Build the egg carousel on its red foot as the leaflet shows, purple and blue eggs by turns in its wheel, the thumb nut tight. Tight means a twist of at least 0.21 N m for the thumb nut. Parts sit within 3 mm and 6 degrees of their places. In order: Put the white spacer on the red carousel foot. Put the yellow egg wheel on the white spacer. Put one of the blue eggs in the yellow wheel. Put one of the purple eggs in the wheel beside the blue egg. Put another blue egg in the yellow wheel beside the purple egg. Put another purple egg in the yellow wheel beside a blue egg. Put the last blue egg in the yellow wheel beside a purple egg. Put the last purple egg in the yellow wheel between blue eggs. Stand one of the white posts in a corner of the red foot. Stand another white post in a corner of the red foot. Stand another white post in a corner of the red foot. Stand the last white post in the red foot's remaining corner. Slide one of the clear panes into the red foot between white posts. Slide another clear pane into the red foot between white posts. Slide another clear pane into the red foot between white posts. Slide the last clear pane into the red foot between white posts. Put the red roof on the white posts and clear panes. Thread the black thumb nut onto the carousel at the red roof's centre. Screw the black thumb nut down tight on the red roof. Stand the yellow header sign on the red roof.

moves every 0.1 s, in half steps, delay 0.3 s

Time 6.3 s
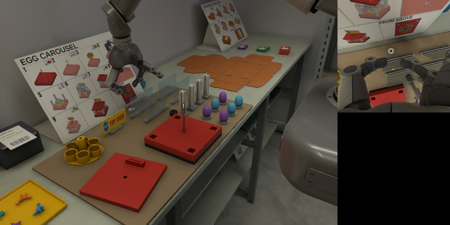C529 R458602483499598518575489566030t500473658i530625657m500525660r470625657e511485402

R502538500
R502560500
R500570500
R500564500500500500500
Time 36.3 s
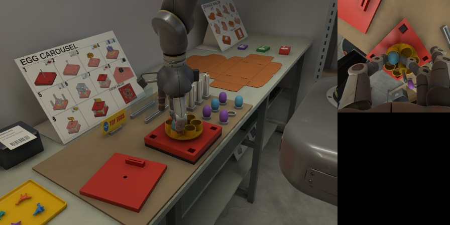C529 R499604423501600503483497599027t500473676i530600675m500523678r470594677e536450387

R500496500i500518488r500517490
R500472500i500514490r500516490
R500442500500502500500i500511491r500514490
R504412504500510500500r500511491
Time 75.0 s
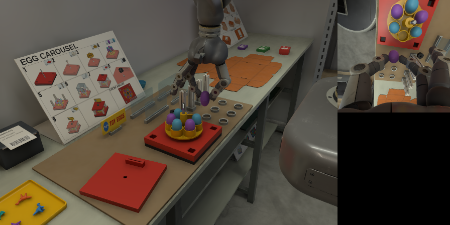C529 R521592444497600502412496548023t500476676i530596676m500522678r470598675e563445396

R494518496
hold
hold
hold
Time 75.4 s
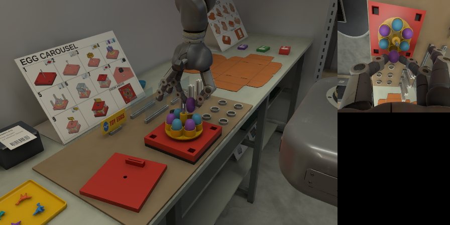C529 R511595439496600502414496551023t500476676i530595676m500522678r470596676e557447396

R500502502498502496500
R500506502496502492500
R498514502
R500522502
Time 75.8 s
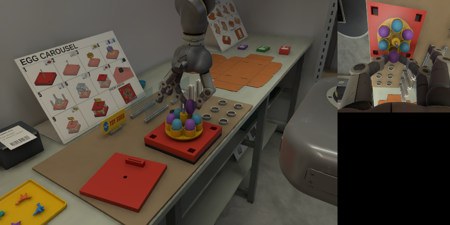C529 R511595439496600502414496552023t500476676i530594677m500522678r470595676e556447397

R502526502
R500526500
R498514500
hold
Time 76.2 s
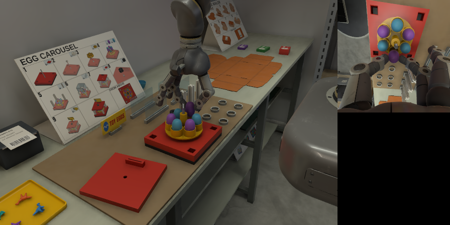C529 R511598440500600500415500552023t500476676i530594677m500522678r470595676e554450399

hold
hold
Rt500505499m500493498
Rt500502499m500497499
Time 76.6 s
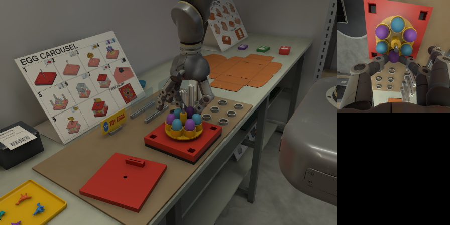C529 R511602440500600500415500552023t500476676i530594677m500522678r470595676e552451401

Rt500499500m500501500
Rt500498500m500502500
Rt500497500m500503500
hold
Ri500507497m500501500r500507497
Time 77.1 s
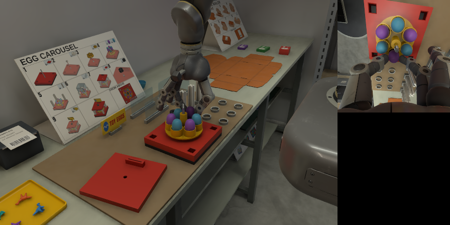C529 R511602440500600500415499552025t500475676i530594677m500523678r470595676e552451401

Ri500517491r500517491
R500496500i500517490r500520488
R500476502i500516489r500519487
R503456510i500514489r500512491e523482485
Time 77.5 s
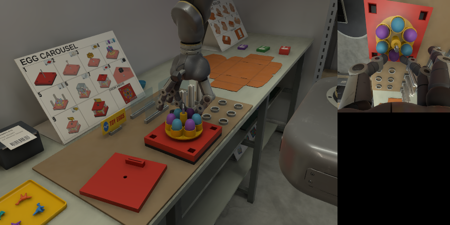C529 R511602440500600500415499552030t500472676i530596676m500526678r470597676e552451401

R504452536500502500500i500512491r500508493e528488494
R508462566500504502500r500504496
R507480588500504502500i500503497r500504496
R508498592502504502500
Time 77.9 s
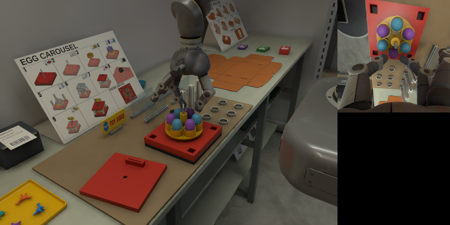C529 R511597440499600501415499552031t500472676i530617663m500526678r470620661e555449399

R508508592502504502500i500501499r500505496
R510510592502504502500i500505496r500505496
R509510586502504502500i500505496
R507508574r500501499
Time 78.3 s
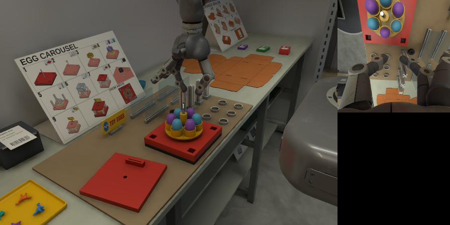C529 R512592457498600501416498555031t500472676i530621660m500526678r470621661e558452404

R503504556502502502500r500501499
R502504538
R503502520
R502500506502500502500
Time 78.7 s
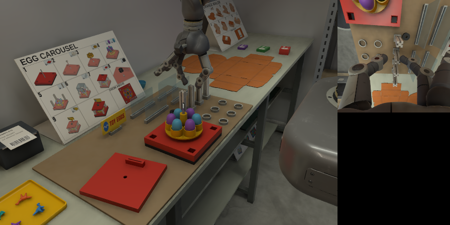C529 R514594476497600502418497557031t500472676i530624657m500526678r470624658e559460413

hold
hold
R500518498
R500536500
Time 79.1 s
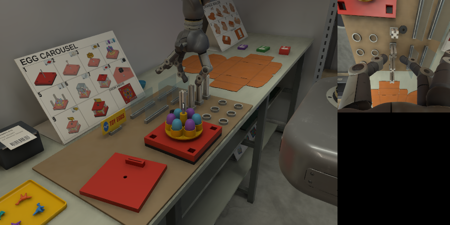C529 R515594482496600502418496557031t500472676i530623658m500526678r470623658e559463416

R500538500
R500526500
R500512498
R500504498
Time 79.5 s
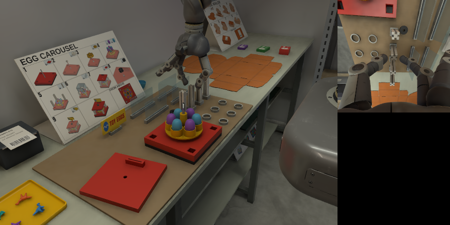C529 R515598481496600503418495557031t500472676i530623658m500526678r470623658e559464417

hold
hold
Rt500506500m500495500
Rm500494500
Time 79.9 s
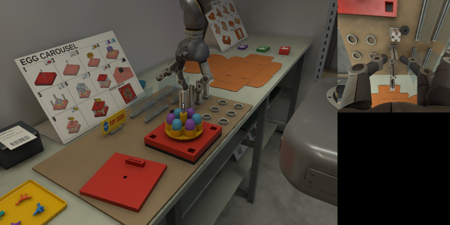C529 R515602481496600503418495557031t500472676i530623658m500526678r470623658e558466419

Rt500506500m500494500
Rt500506500m500494500
Rt500506500m500494500
Rt500506500m500494500
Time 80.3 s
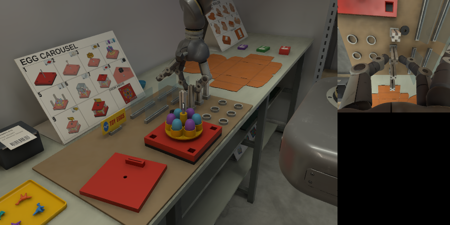C529 R515602481496600503418495557022t500476676i530623658m500521678r470623658e558466419

Rt500504498i500501499m500494497r500501499
Rt500508496i500498502m500486494r500498501
Rt500513494i500494505m500478490r500494505
Rt500514494i500491507m500477490r500492506
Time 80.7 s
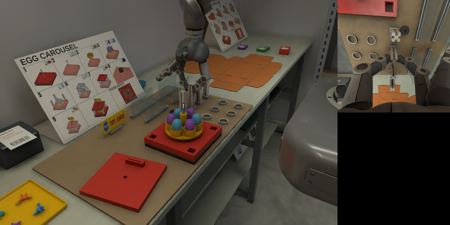C529 R515602481496600503418495557014t500481677i530623658m500518679r470623658e558466419

R500496500t500514494i500491507r500493505
R500476500i500492506r500496503
R498450500i500492505r500499501
R498424496i500493504
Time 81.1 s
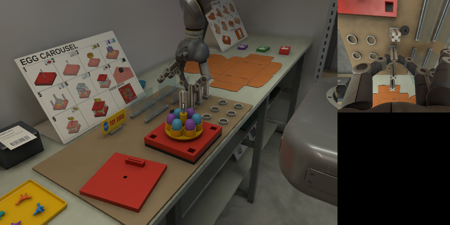C529 R515602481496600503418495557012t500482676i530616664m500517678r470612667e558466419

R495408490i500494504
R489404481i500493504
R480410467
R469428448i500497501r500499500
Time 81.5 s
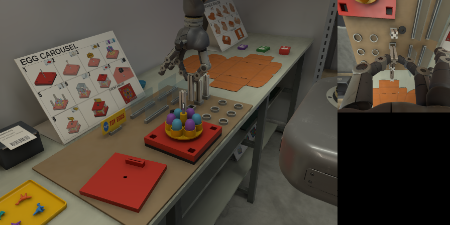C529 R514589481496600503418495557012t500482676i530606671m500517678r470609670e560461414

R458448430i500497501e497464452
R451476421
R451498419i500496502m500477490r500495503
R449518417i500496502r500493504
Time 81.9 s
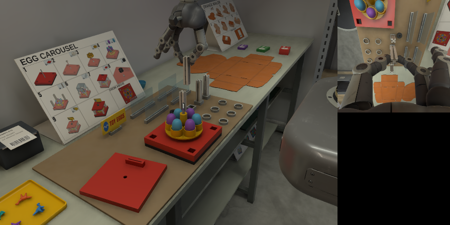C529 R509571472496600503418494557012t500482676i530600674m500517678r470607671e561450403

R449528417
R451532419
R451532419r500497501
R453536421
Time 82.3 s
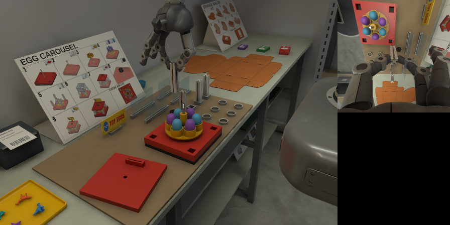C529 R498572453496600503418495557012t500482676i530596676m500517678r470602673e557446394

R453540423i500499500r500497501
R462548436r500496501
R473554452
R484548473
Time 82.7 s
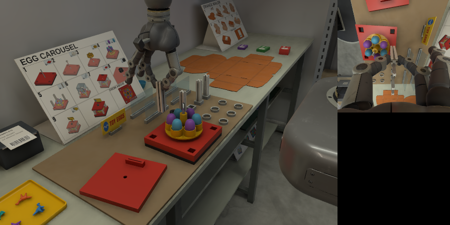C529 R487580436496600503418495557012t500482676i530595676m500517678r470598675e551445391

R493536488
R500518496
hold
hold
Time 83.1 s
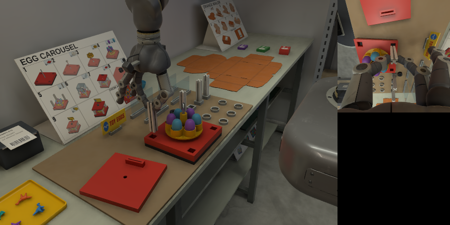C529 R482591427496600503418495557012t500482676i530594676m500517678r470594676e543449391

hold
R498502500
R498506500502500502500
R498512500
R498516500
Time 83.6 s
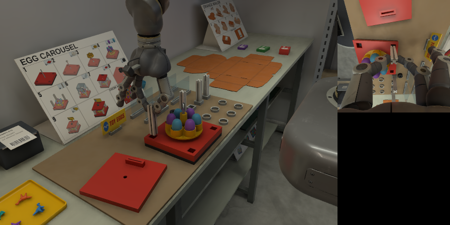C529 R482592426496600503418495557012t500482676i530594676m500517678r470594676e542449392

R500520500
R500522500
R500520500
R500516500
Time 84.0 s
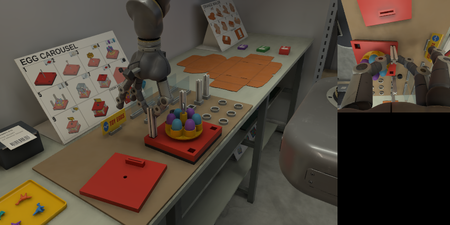C529 R481594426495600504418494557012t500482676i530594676m500517678r470594676e541450393

R500508500
hold
hold
Rt500507498m500488496
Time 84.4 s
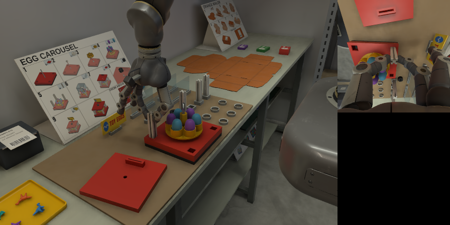C529 R481599426495600504418494557012t500482676i530594676m500517678r470594676e539453394

Rt500500499m500499500
Rt500498500m500501500
Rt500497500m500502500
Rt500497500m500503500
Rt500494500i500509496m500506500r500509496
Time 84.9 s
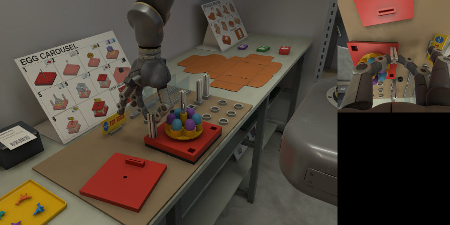C529 R481599426495600504418494557013t500481676i530594676m500518679r470594676e539453394

Rt500495500i500517491m500505499r500516492
Ri500517490r500521488
Ri500516489m500501500r500518488
Ri500514489r500513490
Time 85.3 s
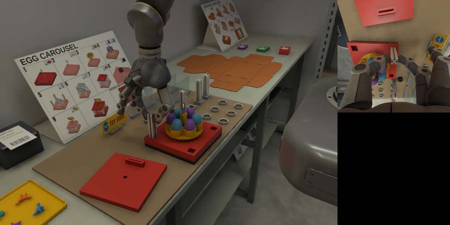C529 R481599426495600504418494557021t500477676i530596676m500521679r470596675e539453394

R502486502i500511492r500508493
R504458506i500507495r500505496
R516448527
R534460558i500501499r500501499e541490516
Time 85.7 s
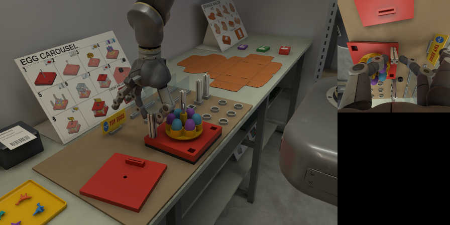C529 R481599426495600504418494557028t500474676i530617663m500525678r470619661e539453394

R547482581498500498500
R552502591
R552512591
R552514591i500502498
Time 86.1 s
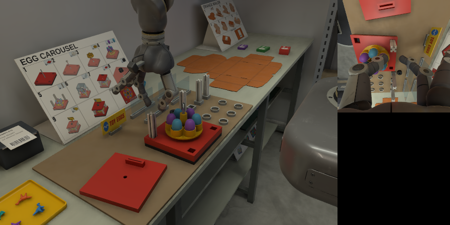C529 R485590433495600504418493557028t500474676i530624657m500524678r470624657e545449394

R551514587
R549512581
R540510570i500503497
R529508550
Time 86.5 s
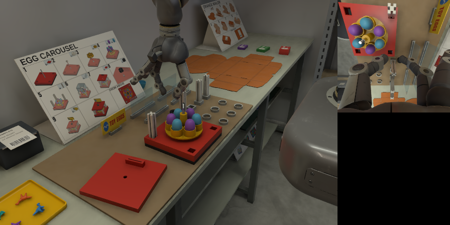C529 R496592453496600503418495557028t500474676i530623659m500524678r470624657e551453403

R518504529
R507500512
hold
hold
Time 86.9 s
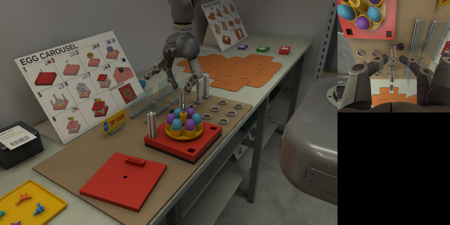C529 R505594468496600503418495557028t500474676i530623659m500524678r470624657e556458411

hold
hold
R500518500
R500536500
R498538500
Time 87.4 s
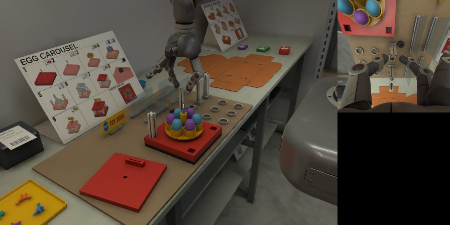C529 R506594470496600503418495557028t500474676i530622659m500524678r470624657e556459411

R498528500
R500514498
hold
hold
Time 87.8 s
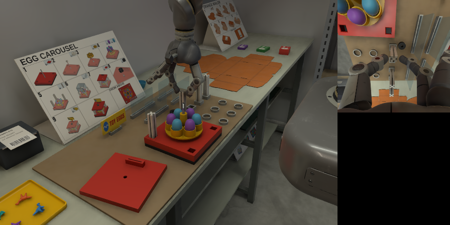C529 R506600470496600503418495557028t500474676i530622659m500524678r470624657e555462414

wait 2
Rt500505500i500502498m500494500
hold
Rt500505500m500494500
Rt500505500m500494500
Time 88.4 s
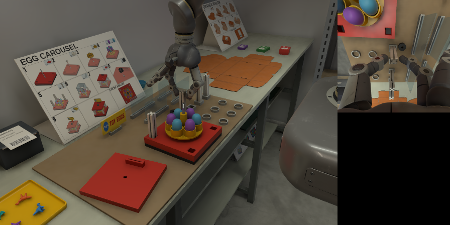C529 R506602469496600503418495557028t500474676i530622659m500524678r470624657e554462414

Rt500505500m500494500
Rt500501500m500498499
Rt500505498i500502498m500490496r500497503
Rt500510496i500498502m500482492r500494505
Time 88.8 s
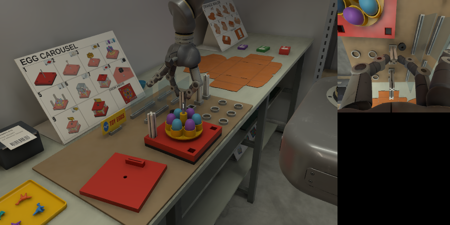C529 R506602469496600503418495557016t500479676i530621660m500518679r470624657e554462414

Rt500514494i500494505m500478490r500493506
Ri500492506r500492506
R500488500t500515494i500492506m500478490r500492506
R500468500i500494505r500492506
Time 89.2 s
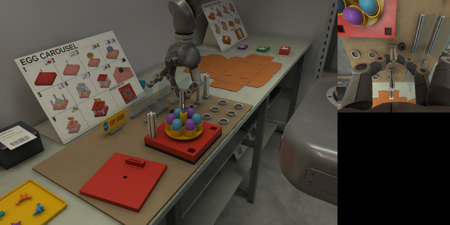C529 R506602469496600503418495557013t500480676i530619662m500516678r470620661e554462414

R495452486i500493504r500492505
R488446461i500496503r500492505
R480456443r500492505
R478474437r500492505
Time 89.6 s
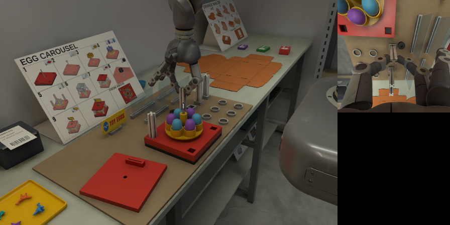C529 R506597469496600503418495557012t500481675i530611668m500516678r470611668e555461413

R481494447r500493504e497486480
R488514469e496500498
R495518486
R500510494498500500500
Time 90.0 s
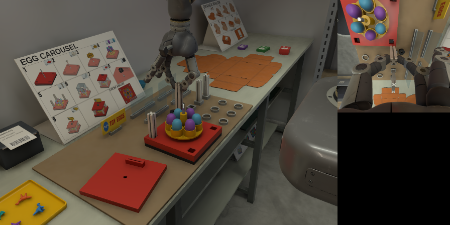C529 R502589457496600504418494557012t500481675i530607671m500516678r470601674e555453404

R500502498
Rr500498500
hold
R500504500r500498501
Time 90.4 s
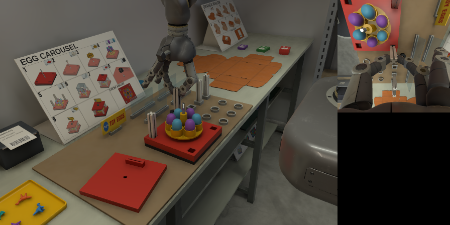C529 R501592454496600503418495557012t500481675i530607671m500516678r470598675e554453404

R500512500
R500520502
R498524502
R500522500
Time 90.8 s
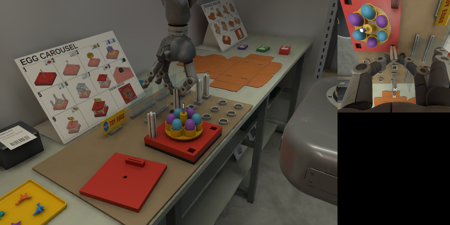C529 R501593454496600503418495557012t500481675i530607671m500516678r470596676e554453404

R500520498
R500514500
hold
R502500500
